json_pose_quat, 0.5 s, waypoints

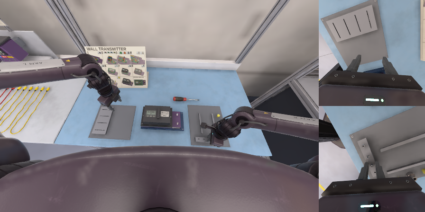R 265 -301 39, 0 0 -100, 95 -31 0, 20. L 447 264 135, 0 0 -100, 91 -41 0, 64. Base. Head 0 60. Camera 121 0 692, 49 0 -87, 0 -100 0
{"right": {"position": [0.265, -0.301, 0.039], "rotation": [0.001, 0.809, 0.587, -0.001], "gripper": 0.020}, "left": {"position": [0.447, 0.264, 0.135], "rotation": [0.002, 0.839, 0.543, -0.001], "gripper": 0.064}, "base": [0.000, 0.000, 0.000], "head": [0.001, 1.051]}

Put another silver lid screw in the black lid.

{"right": {"position": [0.264, -0.300, 0.034], "rotation": [0.000, 0.810, 0.587, 0.000], "gripper": 0.000}, "left": {"rotation": [-0.002, 0.840, 0.543, 0.001]}}
